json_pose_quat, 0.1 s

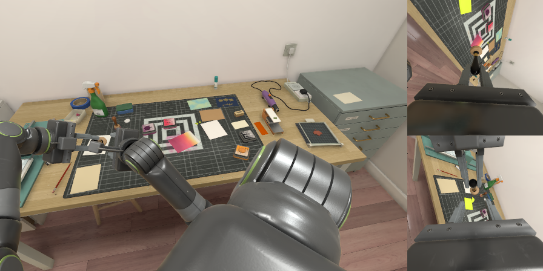R 565 -259 321, 89 -11 -45, 29 -63 72, 48. L 627 -230 319, -3 -75 -66, 27 -65 72, 21. Camera 103 -69 764, 41 -60 -69, -83 -57 0
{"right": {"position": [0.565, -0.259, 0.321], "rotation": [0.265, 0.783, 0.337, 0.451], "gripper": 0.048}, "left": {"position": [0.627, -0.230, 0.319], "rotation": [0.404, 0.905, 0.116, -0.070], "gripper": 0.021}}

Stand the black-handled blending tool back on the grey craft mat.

{"right": {"position": [0.596, -0.256, 0.310], "rotation": [0.266, 0.781, 0.327, 0.460]}, "left": {"position": [0.627, -0.231, 0.319], "gripper": 0.000}}
